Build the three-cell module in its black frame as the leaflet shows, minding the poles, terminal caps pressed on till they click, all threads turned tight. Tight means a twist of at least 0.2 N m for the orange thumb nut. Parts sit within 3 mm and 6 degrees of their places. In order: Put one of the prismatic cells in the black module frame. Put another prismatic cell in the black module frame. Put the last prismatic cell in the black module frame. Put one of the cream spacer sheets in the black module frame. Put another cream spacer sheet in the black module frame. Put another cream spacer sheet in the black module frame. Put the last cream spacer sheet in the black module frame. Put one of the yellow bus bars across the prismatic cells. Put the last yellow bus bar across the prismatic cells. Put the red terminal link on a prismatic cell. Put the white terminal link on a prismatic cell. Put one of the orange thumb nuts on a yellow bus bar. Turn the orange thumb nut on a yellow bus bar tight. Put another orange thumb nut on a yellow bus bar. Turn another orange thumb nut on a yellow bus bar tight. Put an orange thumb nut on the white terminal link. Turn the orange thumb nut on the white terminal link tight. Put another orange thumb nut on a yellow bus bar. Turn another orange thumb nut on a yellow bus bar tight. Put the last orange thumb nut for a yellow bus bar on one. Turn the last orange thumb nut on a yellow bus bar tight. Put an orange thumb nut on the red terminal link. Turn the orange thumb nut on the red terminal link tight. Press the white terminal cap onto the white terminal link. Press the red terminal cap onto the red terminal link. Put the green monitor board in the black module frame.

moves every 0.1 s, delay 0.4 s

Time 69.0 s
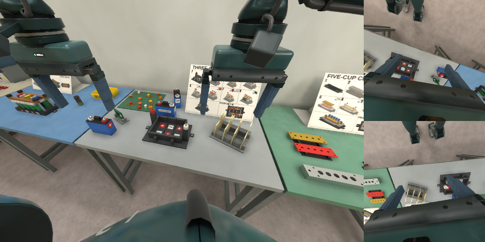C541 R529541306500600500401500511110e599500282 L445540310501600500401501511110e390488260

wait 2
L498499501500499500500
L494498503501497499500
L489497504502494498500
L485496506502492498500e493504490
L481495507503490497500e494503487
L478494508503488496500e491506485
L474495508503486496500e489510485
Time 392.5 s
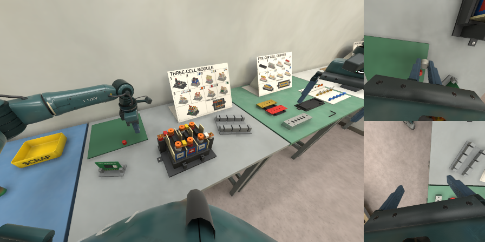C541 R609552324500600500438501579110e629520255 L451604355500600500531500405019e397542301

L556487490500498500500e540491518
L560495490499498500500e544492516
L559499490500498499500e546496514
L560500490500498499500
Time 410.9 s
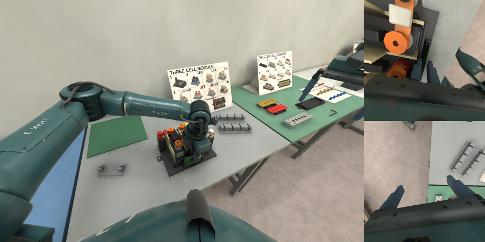C541 R609551324500600500438501579110e629519256 L514608320499600500540501408014e440541318

L492456501500500500540
L480457502500500500540
L468460504500500500540
L459464504500500500540
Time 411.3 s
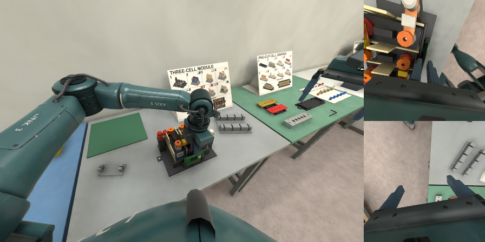C541 R609551324500600500438501579110e629519256 L514597320499600500540501408014e440537318

L455466504500500500540
L453466505500500500540
L457469505500500500537e461486482
L464475503
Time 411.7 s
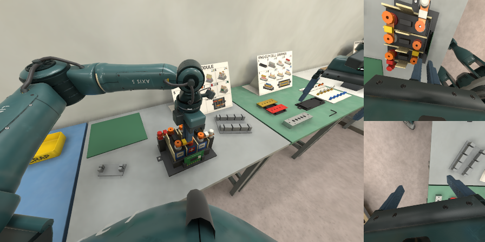C541 R609551324500600500438501579110e629519256 L505579321499600500540501408014e432528316

L476484502
L490493501
hold
hold
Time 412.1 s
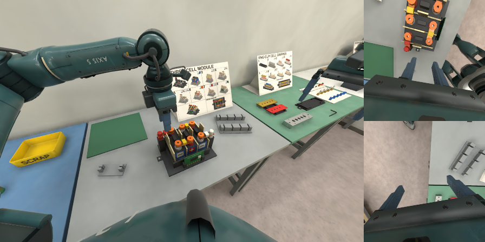C541 R609551324500600500438501579110e629519256 L486565323500600501540500408045e414523310

hold
hold
hold
hold
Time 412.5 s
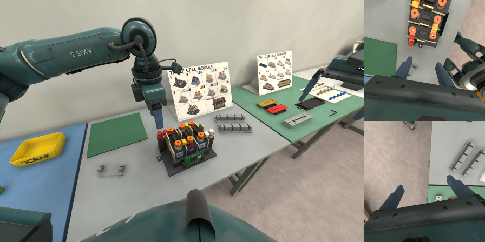C541 R609551324500600500438501579110e629519256 L482562323500600500540500408060e409521307

hold
hold
hold
hold
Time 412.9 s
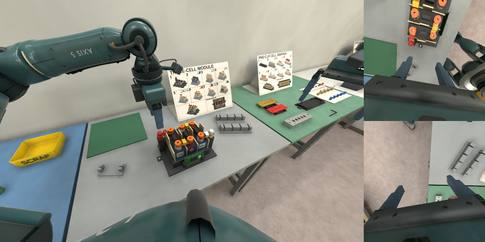C541 R609551324500600500438501579110e629519256 L482562323500600500540500408060e410521307

hold
hold
hold
hold
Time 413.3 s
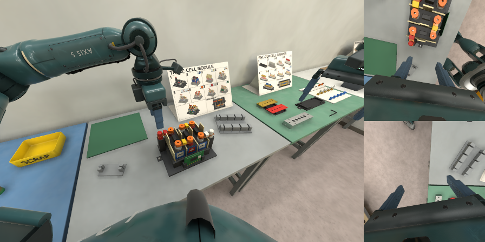C541 R609551324500600500438501579110e629519256 L482562323500600500540500408060e410521307

done
